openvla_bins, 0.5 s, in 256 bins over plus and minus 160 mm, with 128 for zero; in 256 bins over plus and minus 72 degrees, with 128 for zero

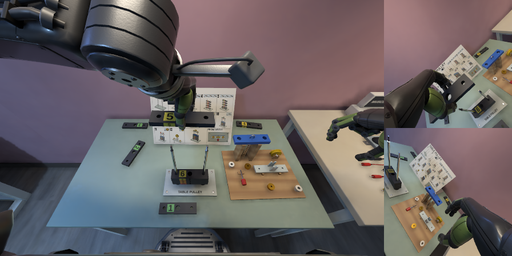R 398 45 369, -1 65 76, -42 -69 59, 53, tips 15 13 124, 23 80 125, 6 81 125, -10 41 66, -22 39 59. L -18 -28 336, -2 63 77, -18 76 -63, 34, tips 15 -21 124, 24 -71 125, 6 -68 125, -10 -43 56, -22 -41 51. Base. Head 0 49. Camera 656, 0 -66 -75

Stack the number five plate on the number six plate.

127 154 156 128 128 128 140 128 128 128 128 128 128 128 128 128 128 128 128 128 128 128 128 153 156 128 128 128 51 127 128 128 128 128 128 128 128 127 128 128 128 128 128 128 128 128 128 128 128
